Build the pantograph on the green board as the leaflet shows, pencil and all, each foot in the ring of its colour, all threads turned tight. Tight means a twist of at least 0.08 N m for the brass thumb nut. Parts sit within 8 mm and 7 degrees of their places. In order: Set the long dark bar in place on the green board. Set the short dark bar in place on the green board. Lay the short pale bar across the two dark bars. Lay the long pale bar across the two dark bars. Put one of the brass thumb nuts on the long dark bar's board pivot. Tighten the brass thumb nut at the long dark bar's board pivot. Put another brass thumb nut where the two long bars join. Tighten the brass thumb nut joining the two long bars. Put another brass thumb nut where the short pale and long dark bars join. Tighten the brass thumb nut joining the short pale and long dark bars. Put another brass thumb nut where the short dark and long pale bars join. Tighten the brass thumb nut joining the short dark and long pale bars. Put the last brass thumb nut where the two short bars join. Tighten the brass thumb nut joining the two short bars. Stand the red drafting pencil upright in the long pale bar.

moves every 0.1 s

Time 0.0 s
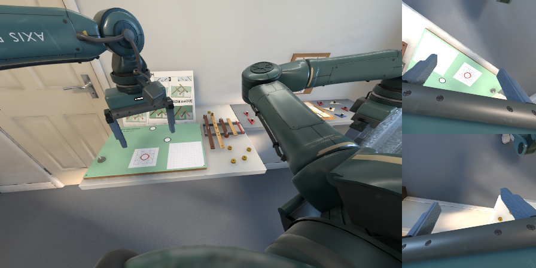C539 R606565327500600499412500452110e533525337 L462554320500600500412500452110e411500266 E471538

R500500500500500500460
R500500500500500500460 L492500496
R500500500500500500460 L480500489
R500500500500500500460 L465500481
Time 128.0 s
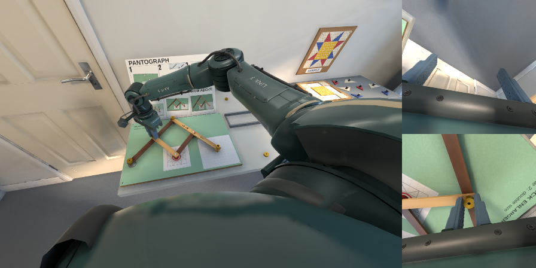C549 R444617352500600499422501562019e513536341 L363548256500600500418500443110e373515186 E465549

R501501500500556499500e498497499
R501501500500556499500
R501501501500557500500
R501501501500557500500
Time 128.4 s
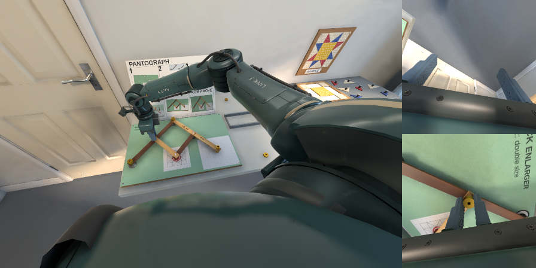C549 R444618352500600499484501599019e512537341 L363549256500600500418500443110e373515185 E465549

R501501500500556500500e498495500
R501501500500556500500
R501501500500557499500
R501501500500557499500
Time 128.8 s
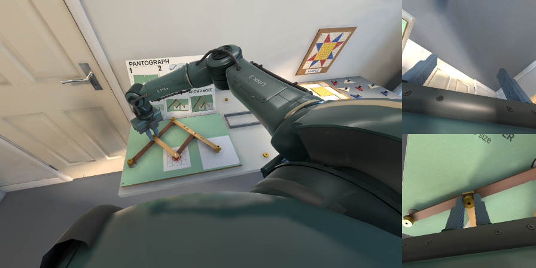C549 R444618352500600499571501570019e512535341 L363549256500600500418500443110e373515185 E465549

R501501500500556500500
R500501500500556500500
R500501500500556499500
R500501500500556499500e496495499
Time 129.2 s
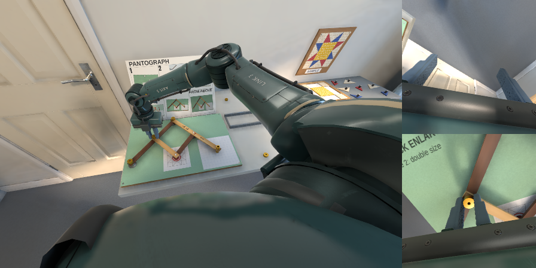C549 R444618352501600499600499493019e511534341 L363549256500600500418500443110e373515185 E465549

R500501499500556500500
R500501499500556500500
R500501500500557500500
R499501500500552500500
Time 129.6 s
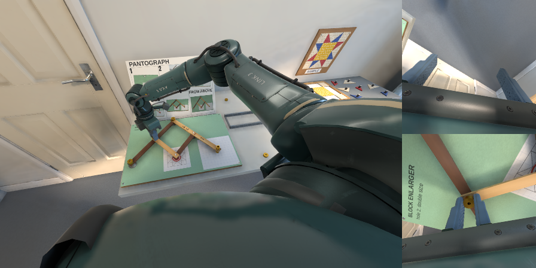C549 R444618352500600499561499421019e511532340 L363549256500600500418500443110e373516185 E465549

R499501500500533500500
R499501500500512500500
hold
hold
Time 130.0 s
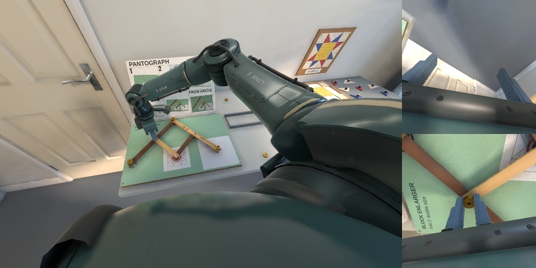C549 R444618352500600499545499411019e510532340 L363549256500600500418500443110e373516185 E465549

R499501500500499500510
hold
hold
R500499500500500500500
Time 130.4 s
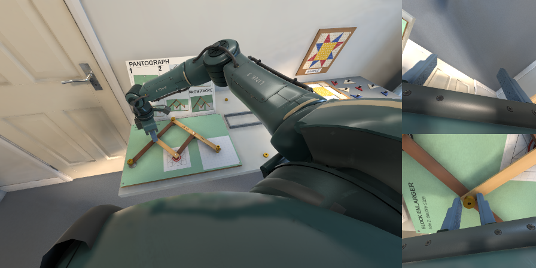C549 R444619352501600499545499411029e510532340 L363549256500600500418500443110e373516185 E465549

R500499500500496500500
R500499500500476500500
R500499500500455500500
R500500500500445500500
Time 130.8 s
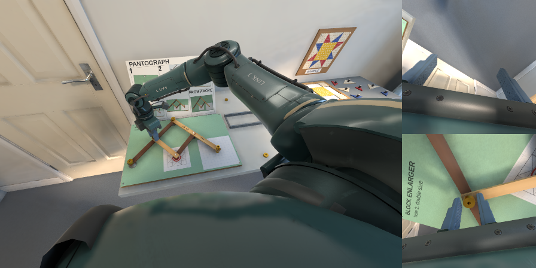C549 R444618352501600499573499431029e511532340 L363549256500600500418500443110e373515185 E465549

R500500500500443500500
R500500500499443500500e501502501
R500500500499443500500
R499500500500443500500
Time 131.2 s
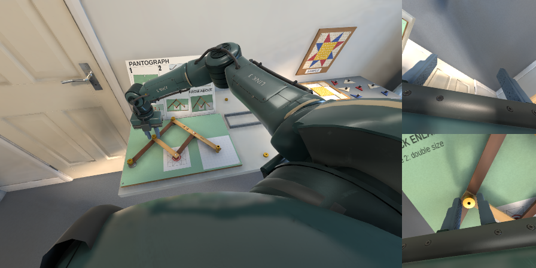C549 R444618352501600499598499520029e511533341 L363549256500600500418500443110e373515185 E465549

R500500500500443500500
R500500500500443500500
R500500500500443501500
R500500500500443500500
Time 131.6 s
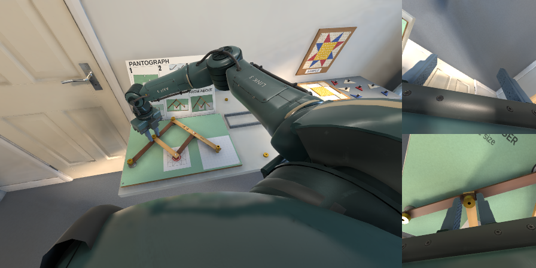C549 R444618352500600499549501587029e512535341 L363549256500600500418500443110e373515185 E465549

R500500500500443500500
R500500500499443500500
R500500501499443500500e500501500
R500500501500443500500
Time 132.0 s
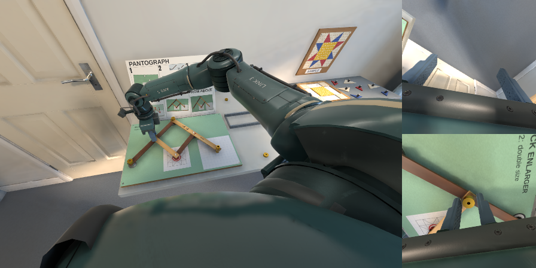C549 R444618352501600499476502597029e512536341 L363549256500600500418500443110e373515185 E465549

R500500500500443500500
R500501499500443500500
R500500500500443500500
R500500500500443500500
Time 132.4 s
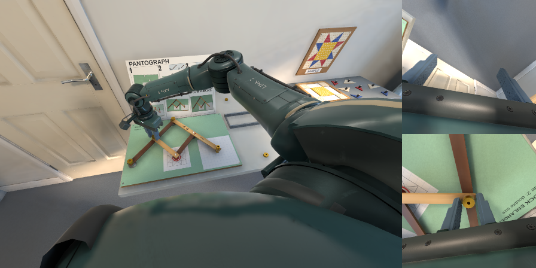C549 R444618352501600499407501536029e513538341 L363549256500600500418500443110e373515185 E465549

R500500500499443500500
R500500500499443500500
R500500500500447500500e500499500
R500500500500467500500
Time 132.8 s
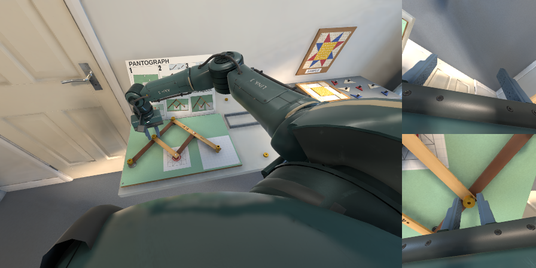C549 R444618352501600499409500459029e513538341 L363548256500600500418500443110e373515185 E465549

R500500500500488500500
hold
hold
R500500500500501500472
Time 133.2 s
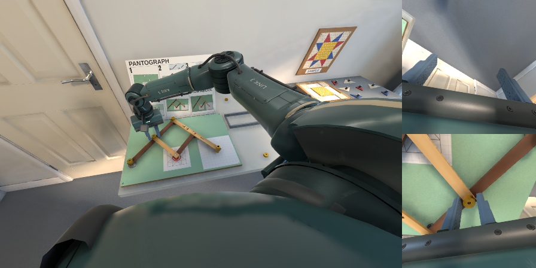C549 R444618352501600499411500455028e513538341 L363548256500600500418500443110e373515185 E465549

hold
R500500500500500500500
hold
R500500500500513500500
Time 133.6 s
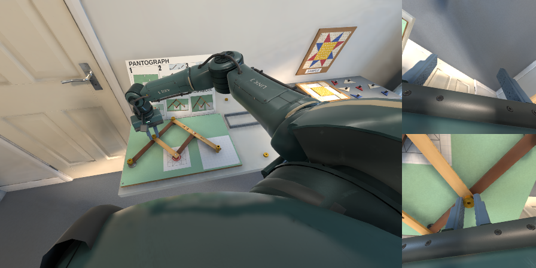C549 R444618352501600499410500457019e513538341 L363548256500600500418500443110e373515185 E465549

R500500500500535500500
R500500500500551500500
R500500500500556500500
R500500500500557500500
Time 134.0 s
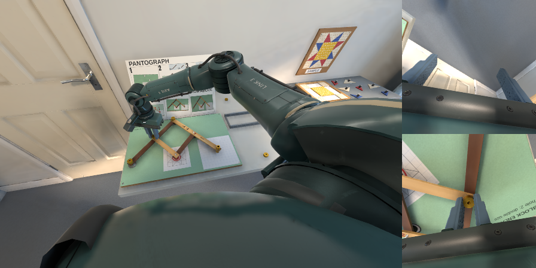C549 R444618352501600499405501530019e513538341 L363548256500600500418500443110e373515185 E465549

R500500500500557500500e498496500
R499500500500557500500
R500500500501557500500
R500500500501557500500
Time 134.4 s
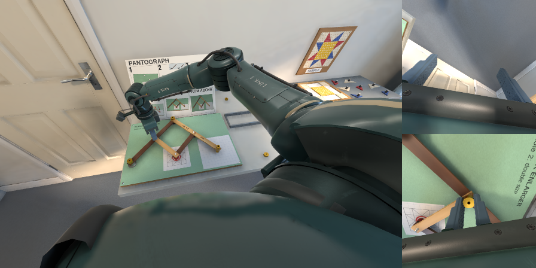C549 R444617352500600499460501592019e513536341 L363548256500600500418500443110e373515185 E465549

R500500500500558500500
R500500500500557499500
R500500501500557499500e497496499
R500500501500557500500
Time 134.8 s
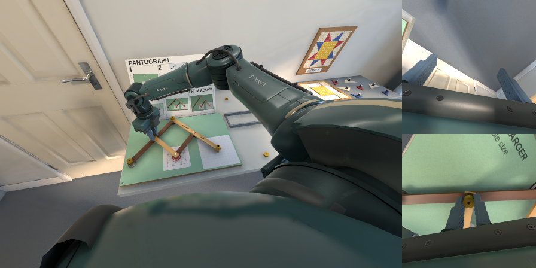C549 R444617352501600498534501594019e512535341 L363548256500600500418500443110e373515186 E465549

R500500500501557500500
R500500500501557500500
R500500500500557500500
R500500500500557500500
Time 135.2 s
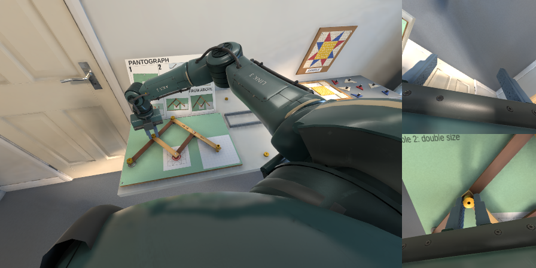C549 R444617352500600499596500526019e512533341 L363547256500600500418500443110e373515186 E465549

R501500500500557500500e497495500
R501500500500557500500
R500500501500557499500
R500500501500557499500
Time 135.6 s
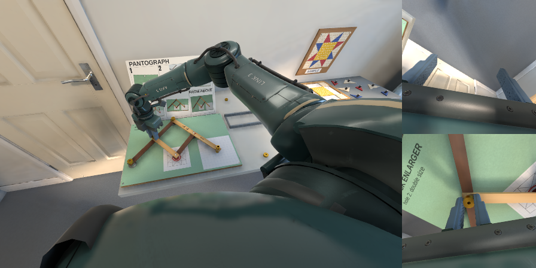C549 R444618352501600499583499444019e511533340 L363549256500600500418500443110e373515185 E465549

R500500501500557500500
R501500500500544500500
R501500500500522500500
hold
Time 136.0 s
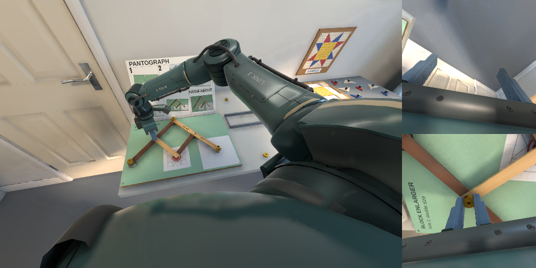C549 R444618352500600499545499411019e510532340 L363549256500600500418500443110e373515185 E465549

hold
R500500501500500500510
hold
R500500500
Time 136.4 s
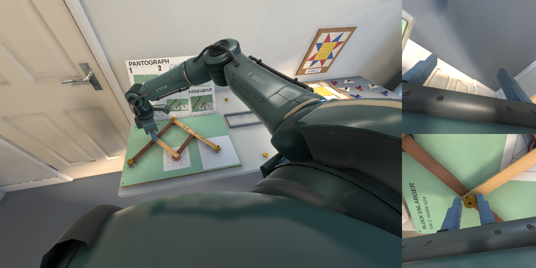C549 R444618353500600499545499411029e510532340 L363549256500600500418500443110e373515185 E465549

hold
R500500499500496500500
R500500500500476500500e500499500
R500500500500455500500
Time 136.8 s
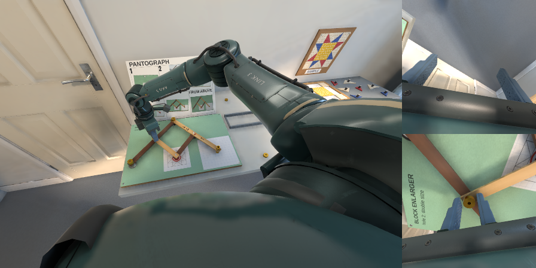C549 R444619352501600499565499424029e511533340 L363549256500600500418500443110e373516185 E465549

R500500500500445500500
R500501500500443500500
R499500500500443500500
R500500500500443500500
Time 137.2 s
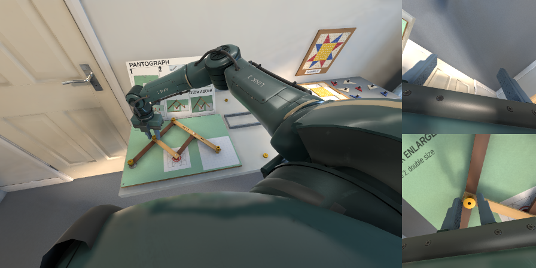C549 R444619352501600499600499499029e511534340 L363550256500600500418500443110e373516185 E465549

R500500500500443500500
R500500500500443500500
R500500500499443500500
R500500500499442500500
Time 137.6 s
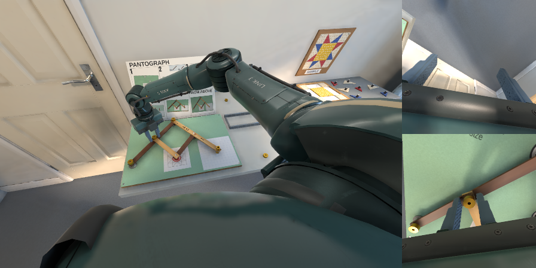C549 R444619352501600499566501575029e512536341 L363550256500600500418500443110e373516185 E465549

R500500500500443500500
R500500500500443500500
R500500500500443500500
R500500501500444501500
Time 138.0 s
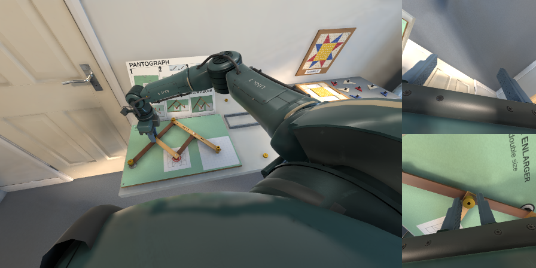C549 R444619352501600499487501599029e512538341 L363550256500600500418500443110e373516185 E465549

R500500500500443500500
R500500500500443500500e499498500
R500500499499443500500
R500499500500443500500
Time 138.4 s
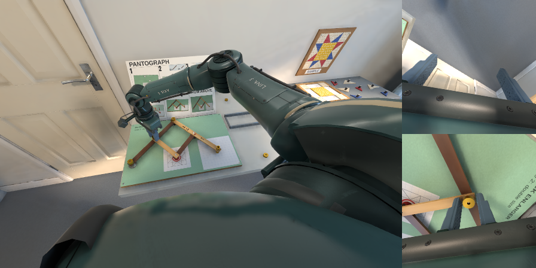C549 R444619352501600499416501555029e513537341 L363549256500600500418500443110e373516185 E465549

R500500500500443500500
R500500500500443500500
R500500500500443500500
R500500500500447500500
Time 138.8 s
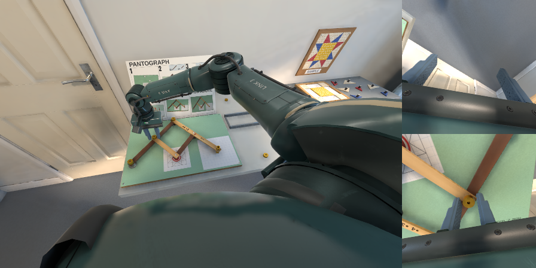C549 R444619352500600499404500473029e513538341 L363549256500600500418500443110e373516185 E465549

R500500500500466500500
hold
hold
hold
R500501500500500500472
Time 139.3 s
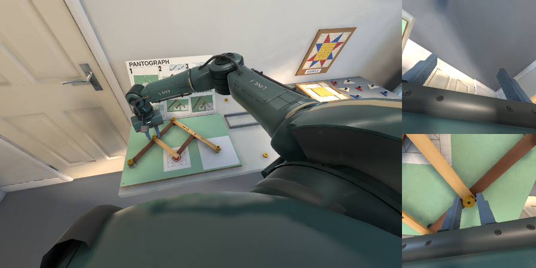C549 R444619352500600499411500455029e513539341 L363549256500600500418500443110e373516185 E465549

hold
hold
hold
hold
hold
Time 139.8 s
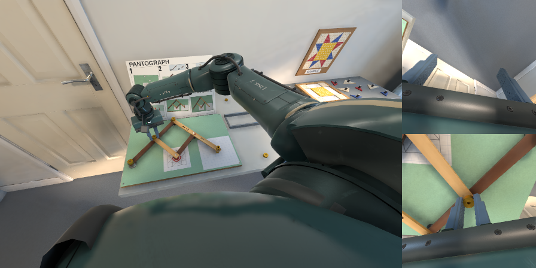C549 R444619352500600499411500455019e513539341 L363549256500600500418500443110e373516185 E465549

R500500500500513500500
R500500500500536500500
R500500500500551500500
R500500500500556500500e498497500
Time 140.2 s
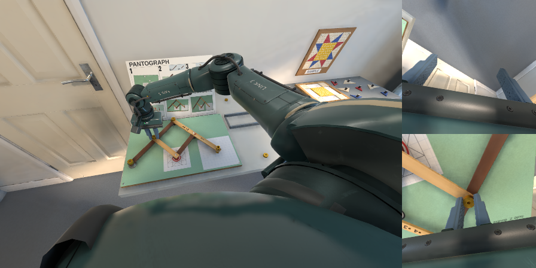C549 R444619352500600499400500499019e513539341 L363549256500600500418500443110e373516185 E465549

R500500500500557500500
R499500500500557500500
R500500500500557500500
R500500500500557500500
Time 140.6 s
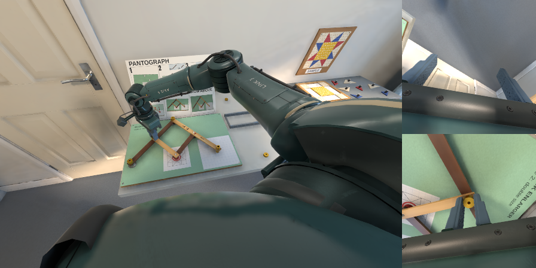C549 R444618352501600499433501575019e513537341 L363548256500600500418500443110e373515185 E465549

R500500500500557500500e498496500
R500500500500557500500 Le500500500
R500500500500557500500
R500500500500557500500
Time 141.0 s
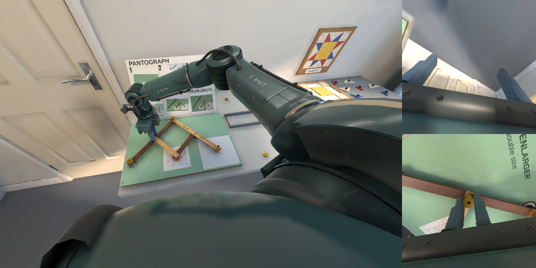C549 R444618352501600499512501599019e512535341 L363548256500600500418500443110e373515185 E465549

R500500500500557500500
R500500500500557500500
R500500500500557500500
R500500500500558499500
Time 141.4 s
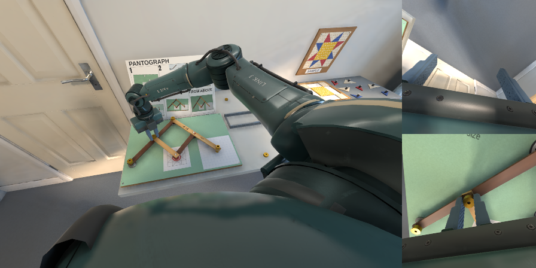C549 R444618352500600499583501556019e512534341 L363548256500600500418500443110e373515185 E465549

R500500500500557499500
R501500500500557500500
R501500501501557500500
R501500501500557500500
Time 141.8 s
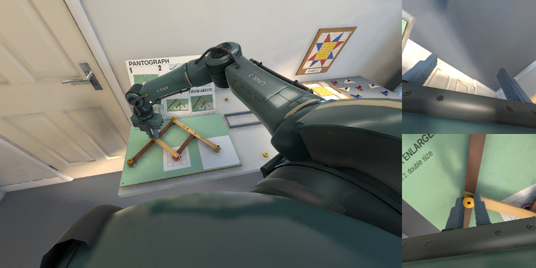C549 R444618352500600499596500473019e511533341 L363548256500600500418500443110e373515185 E465549

R500500501500557500500
R501500501500557499500e495494498
R501500501500545499500
R501500501500521500500
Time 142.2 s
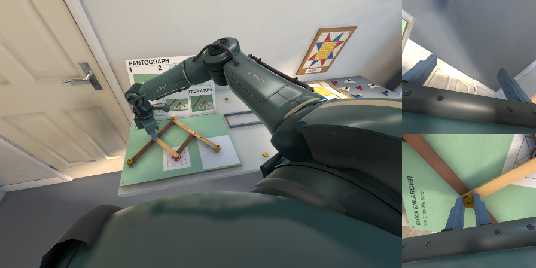C549 R444618352500600499549499413019e510531340 L363548256500600500418500443110e373515186 E465549

R501500500500505500500
hold
hold
hold
R501500501500500500510
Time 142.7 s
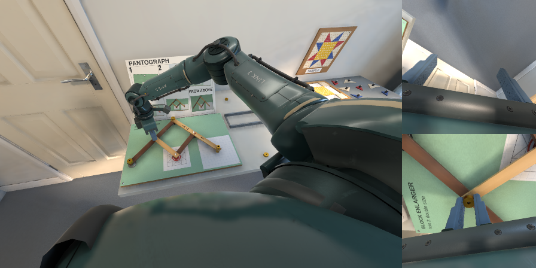C549 R444618352500600499545499411019e510531340 L363548256500600500418500443110e373515185 E465549

hold
R500500500
hold
R499500499500487500500
